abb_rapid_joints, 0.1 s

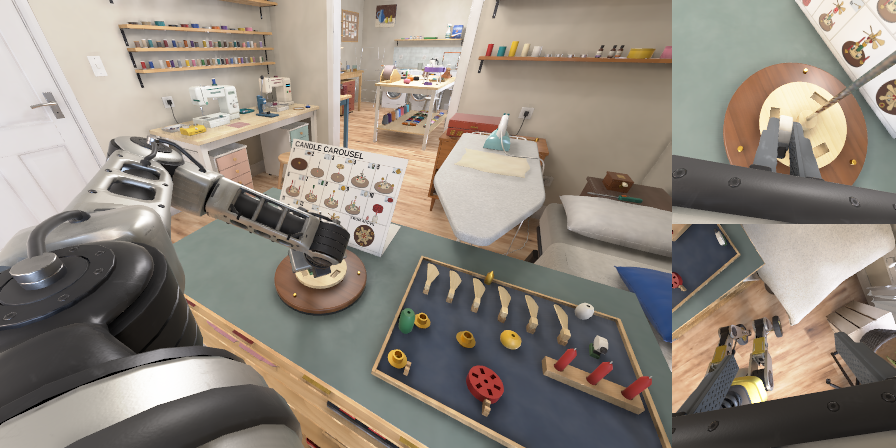R joints 161 65 -120 108 128 -115 44, 300 -320 455, 0 0 -100, 0 -100 0, 110. L joints 90 81 -119 122 37 -87 -55, 358 474 107, 22 63 -75, 95 -32 0, 13. Torso joints 416. Base. Head 50 34. Camera 97 68 538, 53 63 -56, 77 -64 0
T_ROB_R: MoveAbsJ [161.1,65.2,-120.2,108.1,128.0,-115.3,43.8], vmax, fine, tool0;
T_ROB_R: g_MoveTo 110.0;
T_ROB_L: MoveAbsJ [89.8,80.6,-119.5,121.7,36.7,-86.9,-54.6], vmax, fine, tool0;
T_ROB_L: g_MoveTo 12.9;
Set_torso [415.8];
Set_base [0.0,0.0,0.0];
Set_head [49.9,34.0];

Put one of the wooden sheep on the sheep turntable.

T_ROB_L: MoveAbsJ [88.1,81.1,-119.5,116.0,37.0,-83.6,-55.1], vmax, fine, tool0;
T_ROB_L: g_MoveTo 0.1;
